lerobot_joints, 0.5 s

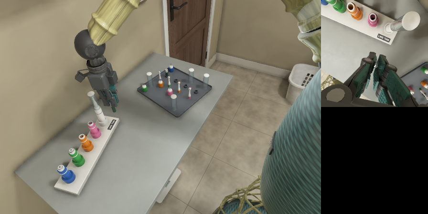R joints 133 8 34 99 -39 -50 30, 741 -7 206, -1 -1 -100, 30 -95 0, 8. Torso joints 664. Base. Camera 290 367 724, 37 -59 -72, -88 -46 -7
{"j1.pos": 133.5, "j2.pos": 8.1, "j3.pos": 33.9, "j4.pos": 98.7, "j5.pos": -39.4, "j6.pos": -50.4, "j7.pos": 30.4, "grip.pos": 7, "t1.pos": 663.5, "forward.pos": 0.0, "left.pos": 0.0, "turn_left.pos": 0.0}

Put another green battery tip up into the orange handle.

{"j1.pos": 127.7, "j2.pos": -1.3, "j3.pos": 37.3, "j4.pos": 82.6, "j5.pos": -34.2, "j6.pos": -56.7, "j7.pos": 34.2, "grip.pos": 0, "t1.pos": 663.7, "forward.pos": 0.0, "left.pos": 0.0, "turn_left.pos": 0.0}
